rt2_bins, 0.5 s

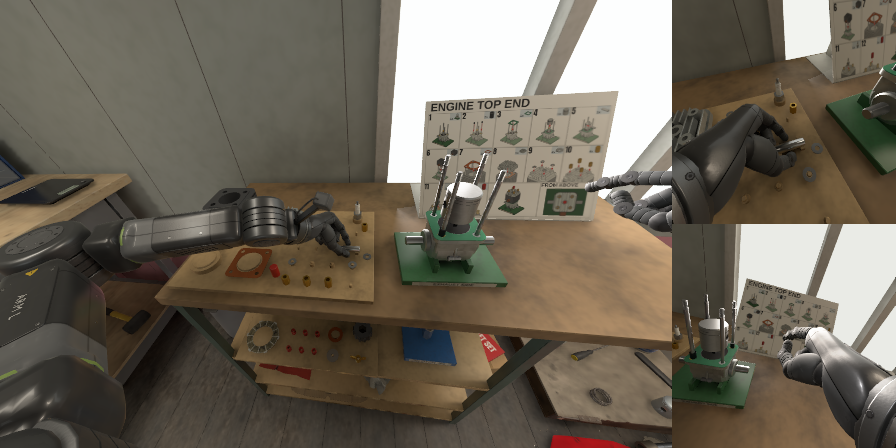R 528 -192 181, 29 49 -82, 92 9 38, 0, tips 33 78 94, 29 110 121, 5 40 64, -10 38 59, -22 37 55. L 505 199 26, 15 -51 -85, -96 -30 0, 11, tips 16 -29 124, 16 -65 125, 6 -44 74, -10 -40 66, -21 -39 59. Base. Head 25 30. Camera 168 38 408, 68 37 -64, 41 -91 -8

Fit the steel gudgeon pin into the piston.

0 128 128 128 128 128 128 255 128 128 128 128 128 128 128 128 128 128 128 128 128 128 128 128 127 126 128 128 128 211 127 136 130 127 122 130 128 128 129 128 128 129 128 128 129 128 128 128 128 128
